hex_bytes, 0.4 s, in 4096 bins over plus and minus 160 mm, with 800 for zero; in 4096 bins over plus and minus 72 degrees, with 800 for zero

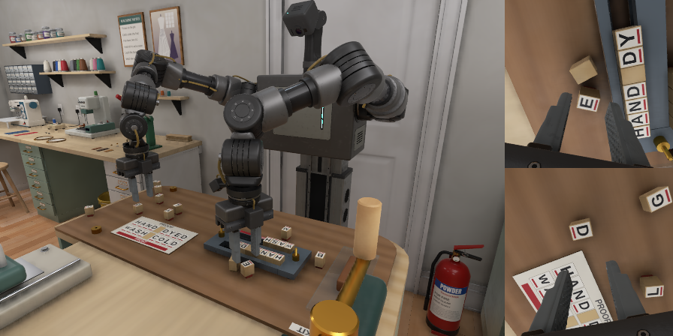R -333 351 856, 0 100 0, 63 0 78, 36. L -21 369 570, 0 100 -1, 84 1 54, 36. Base. Camera 433, -1 30 95, 100 2 0

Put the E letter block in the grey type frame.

9637FA8C7800800800AB48037FD8017F6809802AB4800800800
